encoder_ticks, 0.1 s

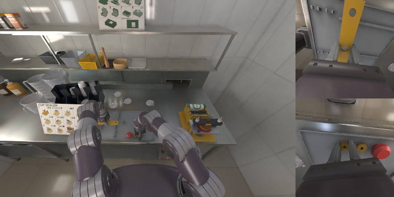R joints -34 59 36 56 -1 30 20, 437 68 21, 0 -1 -100, -27 96 -1, 27. L joints 22 61 25 51 0 43 -113, 534 385 83, 0 0 -100, 100 -2 0, 36. Torso joints 857. Base. Camera 26 3 887, 72 0 -69, 0 -100 0
1656,2716,2460,2681,2041,2386,2270,27,2303,2745,2330,2628,2048,2535,758,36,857,0,0,2048

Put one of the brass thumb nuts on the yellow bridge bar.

1657,2666,2469,2715,2042,2392,2265,0,2263,2662,2364,2697,2047,2516,790,0,857,0,0,2048
